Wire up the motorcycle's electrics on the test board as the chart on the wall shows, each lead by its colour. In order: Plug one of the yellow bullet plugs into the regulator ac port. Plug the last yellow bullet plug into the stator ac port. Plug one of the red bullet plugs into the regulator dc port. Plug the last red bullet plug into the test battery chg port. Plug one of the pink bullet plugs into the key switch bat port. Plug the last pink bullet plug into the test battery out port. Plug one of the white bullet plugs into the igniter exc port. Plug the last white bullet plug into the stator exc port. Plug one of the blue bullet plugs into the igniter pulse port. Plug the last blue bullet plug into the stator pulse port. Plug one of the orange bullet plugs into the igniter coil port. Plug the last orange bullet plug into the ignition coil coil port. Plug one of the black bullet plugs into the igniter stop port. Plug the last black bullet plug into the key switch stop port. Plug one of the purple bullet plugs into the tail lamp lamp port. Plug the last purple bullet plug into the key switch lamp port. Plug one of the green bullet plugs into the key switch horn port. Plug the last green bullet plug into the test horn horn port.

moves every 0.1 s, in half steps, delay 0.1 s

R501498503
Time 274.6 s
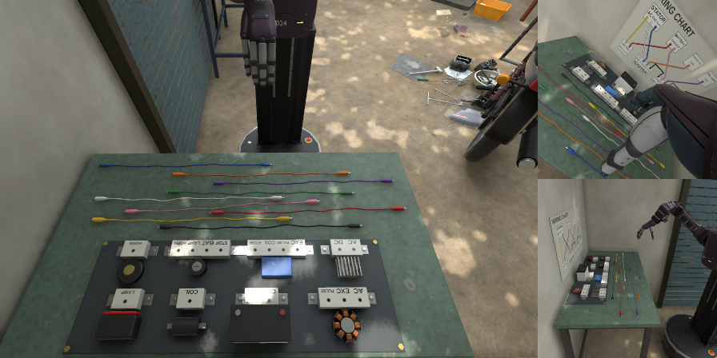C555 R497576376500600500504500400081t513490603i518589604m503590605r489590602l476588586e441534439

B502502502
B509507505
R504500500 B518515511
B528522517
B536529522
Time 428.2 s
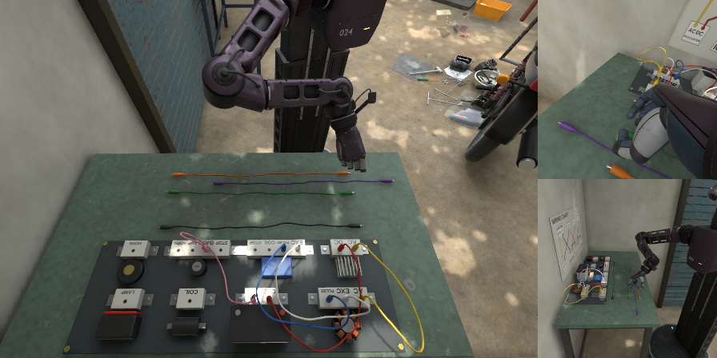C555 R556635358543590500499500400009t515524590i514556592m505536562r492534555l482533550e471585375

B488483500
hold
hold
hold
hold
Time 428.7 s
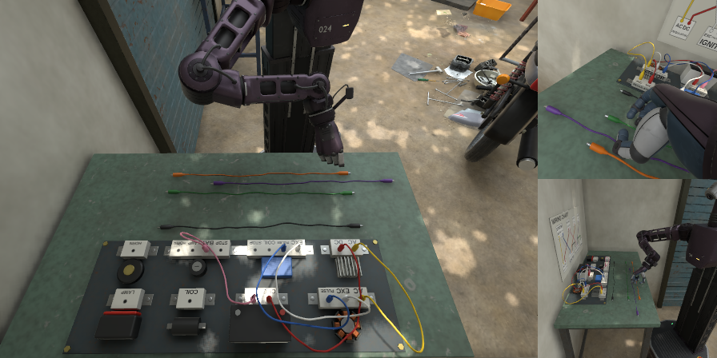C555 R547635361542591500499500400009t515524590i514556592m505536562r492534555l482533550e462585378

hold
hold
hold
R504502501
R507510505
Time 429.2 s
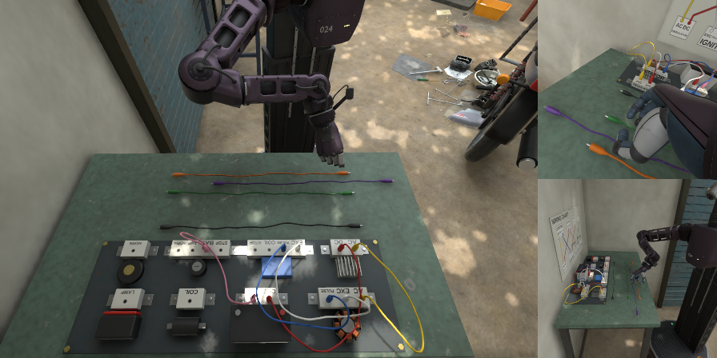C555 R547635361543591500499500400009t515524590i514556592m505536562r492534555l482533550e462585378

R512526507
R523550513500498500500
R530570516
R530580516499498502500e535550503
R526580512e530544505
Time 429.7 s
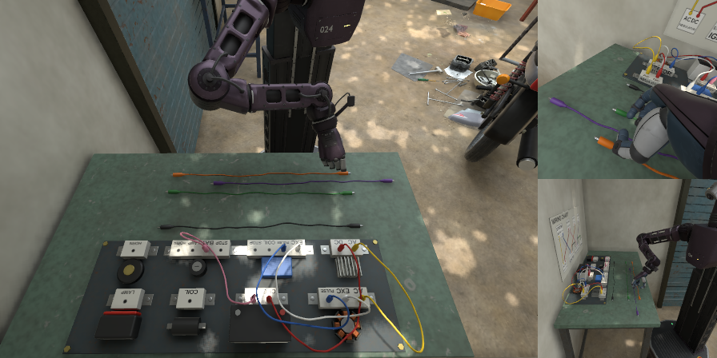C555 R550642363542591500500501400009t515524590i514556592m505536562r492534555l482533550e466591378

R514562507e519532507
R507540505e508522507
R501526503e502512505
R501522503
hold
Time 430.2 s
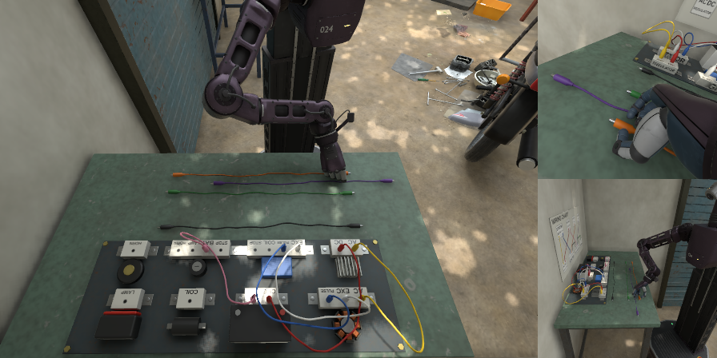C555 R554658364542591501500500400009t515524590i514556592m505536562r492534555l482533550e471599380

hold
hold
Rt499504501i500496501
hold
hold
Ri501495500
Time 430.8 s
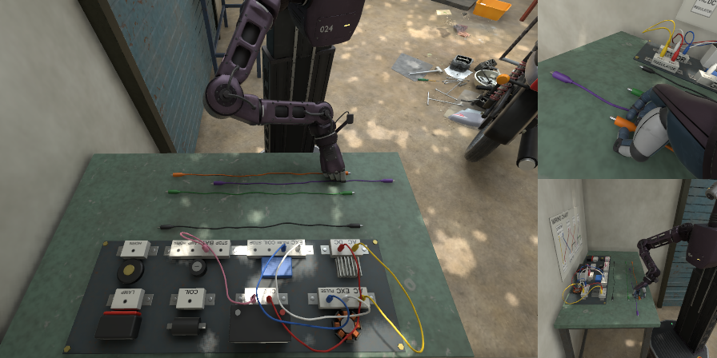C555 R554659364542591500500500400005t515527590i515553592m505536562r492534555l482533550e471600380

Rt500502500i501495500
R500506500500500500500t500497500i501495500
Rt500497500i500499500
Rt500507496i501492495m500500499r500500499l500500499
Rt501517491i503485490m500500497r500500497l500500498
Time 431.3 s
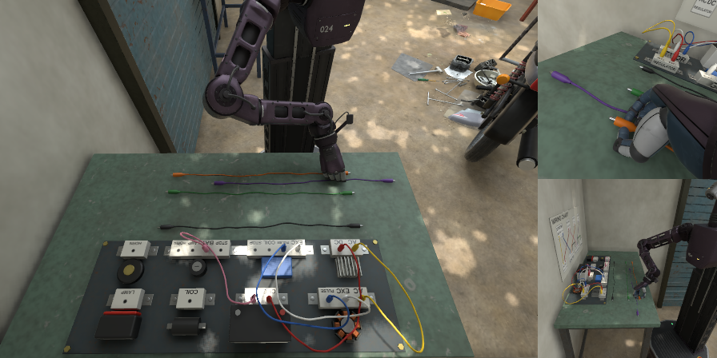C555 R554659364542591500500500400004t515526590i516548591m505536562r492534555l482533550e471600380

R501504503t502523486i504480485
R501494503t502521488m500500497l501500498
R501480503m500500497r500500498l501500498
R501456498496496505500t503521487r500500498
R496432492486486510500t503517490i503484490m500500497r500500498l500500498
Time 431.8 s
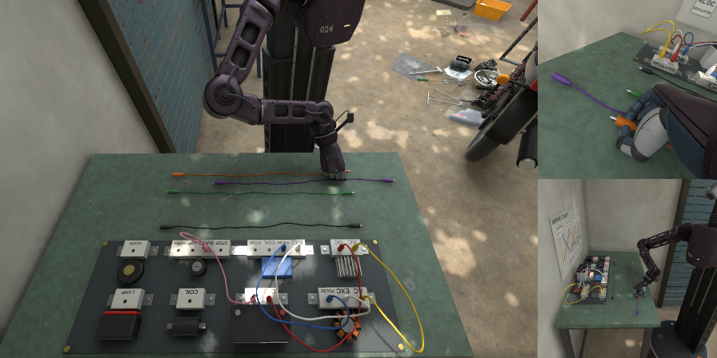C555 R554657364542591500500500400000t514530589i516547590m506536558r492534552l483533547e471599380

R485414482472472517500t502513493i502487493r500500498l500500498e479442482
R471406470460460526500t502509496i501490496m500500497r500500498e465424485
R457414456451452533500t502512494i502488493r499500498l500500498
R444434445446450535500t502511494m500500498r499501498
R434458437444448535500i499489493m500501499l500501498
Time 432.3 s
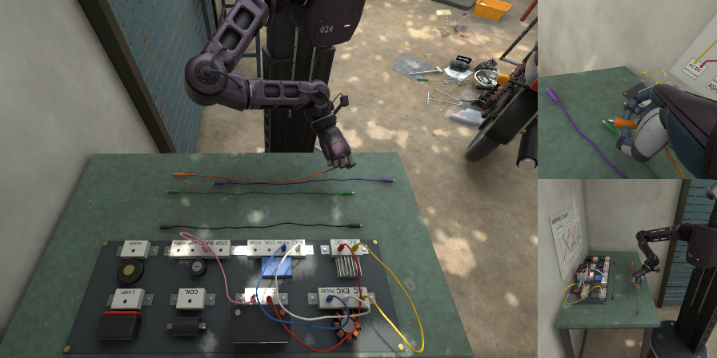C555 R548639358528595485526478406000t513529590i519546592m506536554r492534549l482533545e464585377

R428478435444446535500t504513493i501487492m500501499
R428492437444446537500t504516491i503485490r500501499
R428496437444446537500t504518489i504483488r500501499l500501499
R429500437444444537500t503520488i504482486
R429498437444444537500t504522486i505480484r500501500
